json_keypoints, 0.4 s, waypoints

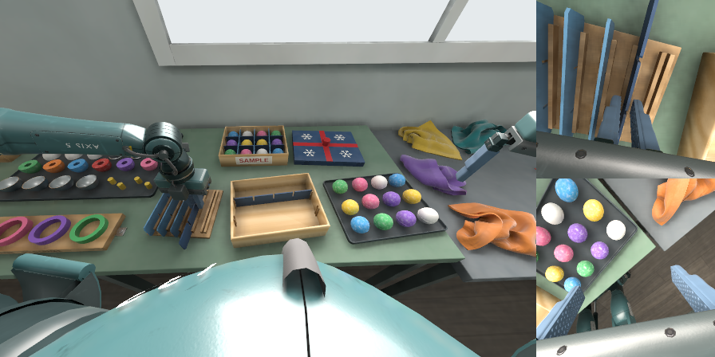R 372 -384 213, -1 0 -100, -35 -94 0, 110. L 359 249 43, 0 0 -100, 8 -100 0, 14. Base. Head 8 48. Camera 107 11 461, 66 9 -74, 14 -99 0
{"right": {"points": [373.0, -383.9, 332.8, 394.4, -322.9, 212.6, 349.4, -444.9, 213.0]}, "left": {"points": [359.2, 249.0, 163.1, 360.7, 232.6, 43.0, 357.9, 266.4, 43.2]}, "base": [0.0, 0.0, 0.000], "head": [0.140, 0.837]}

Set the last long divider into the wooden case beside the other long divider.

{"right": {"points": [372.8, -384.1, 332.8, 394.2, -323.2, 212.6, 349.2, -445.1, 213.1]}, "left": {"points": [359.1, 249.3, 163.6, 360.0, 239.7, 43.6, 358.4, 259.7, 43.7]}, "base": [-0.1, 0.1, 0.000]}
